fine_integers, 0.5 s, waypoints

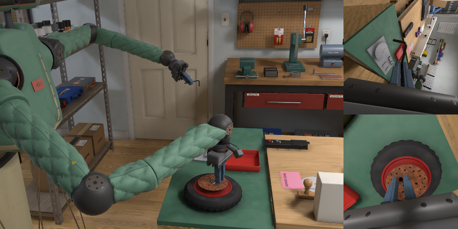R 847 -154 85, 0 0 -100, -50 -86 0, 15. L 717 531 252, 63 -60 -48, 28 -40 87, 4. Base. Camera 798 -1341 809, -9 93 -37, 100 8 -4
84732,-15430,8500,-30314,8211,10,1460,71686,53093,25164,19859,7440,5463,428,0,0,0

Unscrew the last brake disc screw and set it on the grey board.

84740,-15406,8525,-24190,20057,-8,1460,71742,53119,25146,19863,7447,5473,0,12,-1,-2
